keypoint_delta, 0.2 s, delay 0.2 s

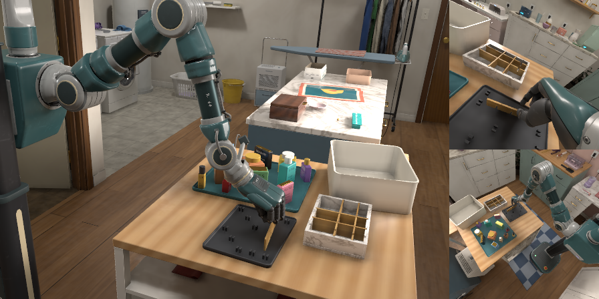R 139 549 923, 16 97 21, 92 -7 -38, 1, tips 15 35 124, 16 59 125, 7 43 75, -10 40 66, -21 39 59. Base. Camera 618, 2 37 93, 100 -4 0

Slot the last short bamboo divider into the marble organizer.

R498522497495500501503500497t500500500i500500500m500500500r500500499l500500500 B500500500
